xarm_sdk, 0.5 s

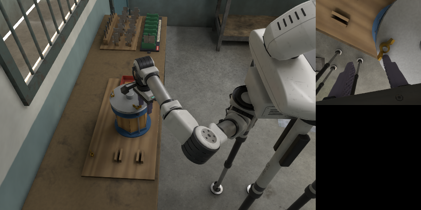R 643 -62 1051, 1 0 -100, 62 -78 0, 50. Camera 584 653 1829, 0 -68 -73, -100 -2 1
arm.set_servo_cartesian([643.4, -61.9, 1050.8, 179.7, -0.5, 38.3])
arm.set_gripper_position(389)

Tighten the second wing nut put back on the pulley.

arm.set_servo_cartesian([667.0, -37.0, 1050.0, 180.2, -0.3, 48.2])
arm.set_gripper_position(385)
